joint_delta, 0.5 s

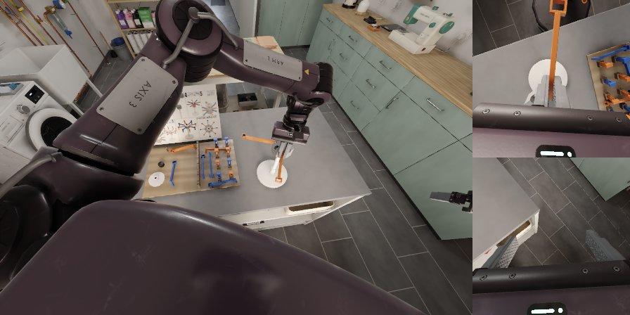R joints 27 119 -32 129 -51 -9 123, 431 -467 1223, 51 -23 -83, -12 -97 20, 110. L joints 108 -1 -123 72 -66 40 -10, 487 -15 1122, -24 -2 -97, -12 99 1, 7. Torso joints 913. Base. Head 22 57. Camera 121 22 1611, 50 20 -84, 37 -93 0

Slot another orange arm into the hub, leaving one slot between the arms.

L500500500500499500500513 B500500500 E501500
